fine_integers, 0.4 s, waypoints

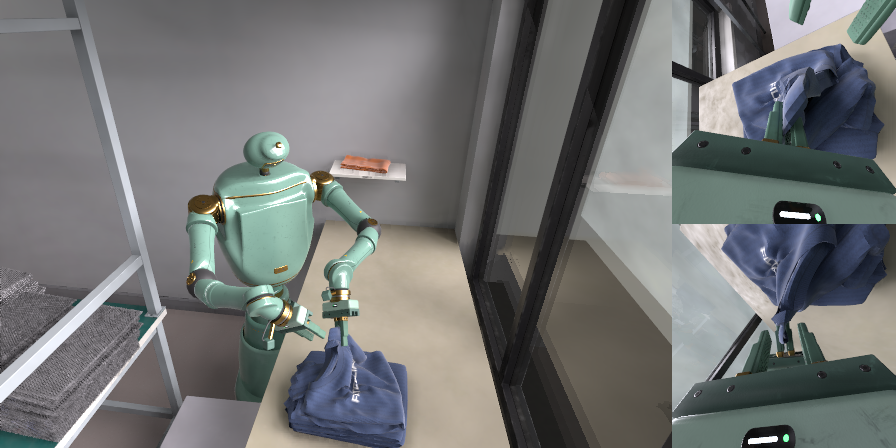R 642 -113 1068, 19 66 -73, -72 -41 -56, 38. L 653 -30 1007, 63 -32 -71, -77 -40 -50, 6. Base. Camera 1395 -517 1877, -75 47 -47, 53 85 1
64157,-11344,106758,-21581,10355,1512,3801,65306,-2979,100676,-22665,16455,-11418,567,0,0,0

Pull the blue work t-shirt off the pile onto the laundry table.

64454,-17096,104763,-21934,9539,-266,3794,65305,-2970,100683,-22661,16454,-11413,466,-25,4,-1
